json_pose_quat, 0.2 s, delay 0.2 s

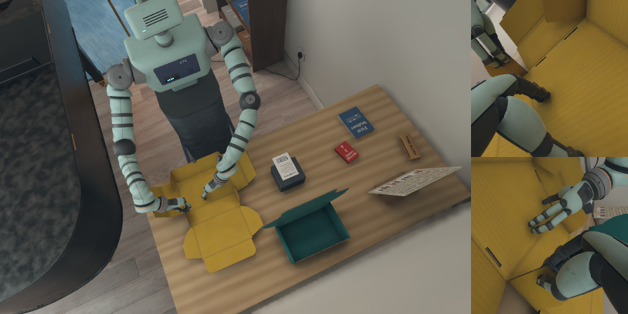R 627 -206 65, 30 2 -95, -3 100 2, 0, tips 13 36 102, 17 46 104, 4 46 104. L 577 -61 13, 1 -2 -100, -23 97 -2, 81, tips 16 6 103, 17 -86 105, 4 -91 105. Base. Camera 1002 30 1250, -40 5 -92, 36 93 -11
{"right": {"position": [0.627, -0.206, 0.065], "rotation": [0.154, -0.013, 0.988, 0.010], "gripper": 0.000, "thumb": [0.013, 0.036, 0.102], "index": [0.017, 0.046, 0.104], "middle": [0.004, 0.046, 0.104]}, "left": {"position": [0.577, -0.061, 0.013], "rotation": [0.005, -0.114, 0.993, -0.009], "gripper": 0.081, "thumb": [0.016, 0.006, 0.103], "index": [0.017, -0.086, 0.105], "middle": [0.004, -0.091, 0.105]}, "base": [0.000, 0.000, 0.000]}

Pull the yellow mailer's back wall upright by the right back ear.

{"right": {"position": [0.596, -0.207, 0.047], "rotation": [0.109, -0.014, 0.994, 0.010], "thumb": [0.017, 0.059, 0.090], "index": [0.016, 0.030, 0.096], "middle": [0.004, 0.039, 0.101]}, "left": {"position": [0.577, -0.059, 0.001], "rotation": [0.004, -0.116, 0.993, -0.009], "gripper": 0.068, "thumb": [0.014, 0.004, 0.103], "middle": [0.002, -0.087, 0.106]}}
